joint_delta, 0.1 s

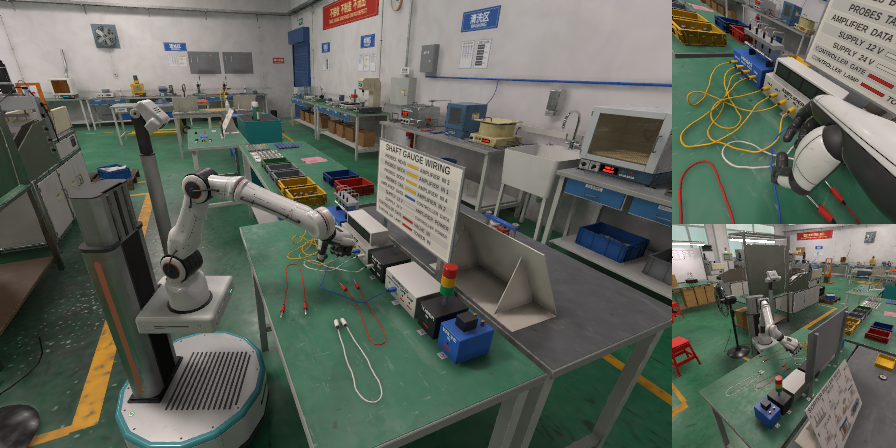R joints 16 19 89 21 87 -98, 623 26 887, -18 25 -95, 67 74 7, 9, tips 24 45 154, 25 89 156, 9 61 105, -14 57 94, -30 55 84. Torso joints 295. Base. Camera 636 -1108 1554, 1 91 -42, 100 -1 0

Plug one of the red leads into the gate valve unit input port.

R500499501500500500499t500500500i500500500m500500500r500500500l500500500 B527452500
